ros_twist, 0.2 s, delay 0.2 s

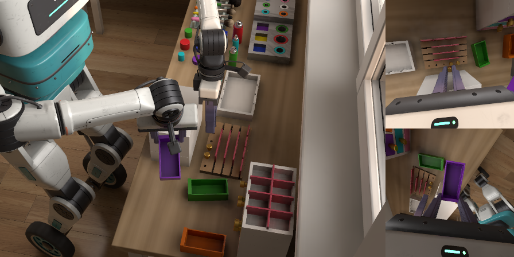R 491 -102 181, -19 33 -93, -87 -50 0, 49. L 540 45 96, 9 -15 -99, 28 -95 16, 15. Base. Camera 871 -745 1090, -28 58 -76, 90 44 0

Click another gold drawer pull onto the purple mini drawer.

right_twist: {linear: {x: 0.000, y: 0.000, z: 0.000}, angular: {x: 0.00, y: 0.00, z: 0.00}}
right_gripper: {position: 0.039}
left_twist: {linear: {x: -0.058, y: -0.088, z: 0.152}, angular: {x: -0.93, y: -0.41, z: 0.24}}
left_gripper: {position: 0.000}
cmd_vel: {linear: {x: 0.000, y: 0.000}, angular: {z: 0.00}}
